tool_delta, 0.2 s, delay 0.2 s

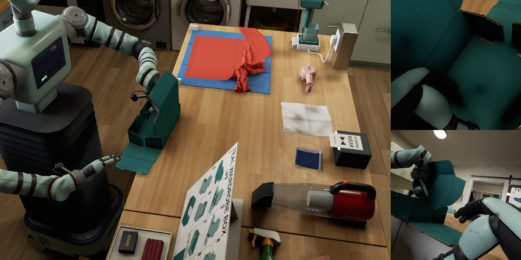R -291 1037 965, 43 56 70, 75 -66 7, 72, tips 13 -3 104, 17 82 105, 3 82 105. L -143 1038 1197, -33 93 16, -84 -37 40, 61, tips 13 -3 105, 18 -77 105, 4 -76 105. Base. Camera 1966, 1 67 74, 100 -2 0

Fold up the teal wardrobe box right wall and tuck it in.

R459448520499500501499t500500500i500500500m500501500 L499497510496500500508t500499500i502485497m500498501 B500500500
